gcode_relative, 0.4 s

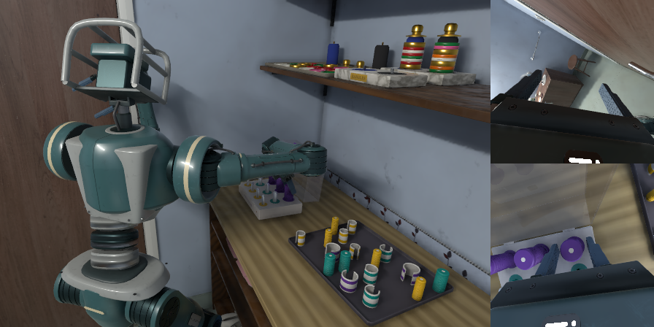R 522 -373 102, 26 -34 -90, -80 -60 0, 52. L 243 329 451, -49 75 -44, 45 -22 -87, 110. Base. Camera -659 -573 667, 88 30 -36, 32 -95 1

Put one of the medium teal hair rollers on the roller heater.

T1 G91 G1 X-15.9 Y-12.3 Z46.7 A0.0 B0.0 C0.0 S45.2
